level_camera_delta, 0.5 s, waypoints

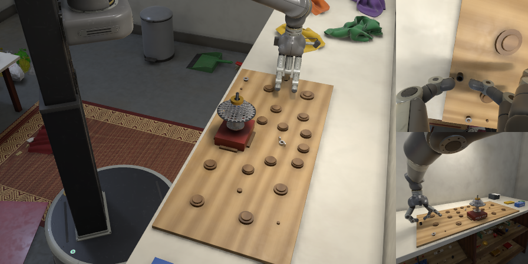R 342 880 1421, 0 100 0, -21 0 -98, 26, tips 0 -26 158, 30 125 157, 0 24 160, -30 124 157. Base. Camera 924, 0 64 77, 100 1 0

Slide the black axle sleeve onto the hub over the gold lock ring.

R500520502500501500500t500500500i500500500m500500500r500500500 B500500499
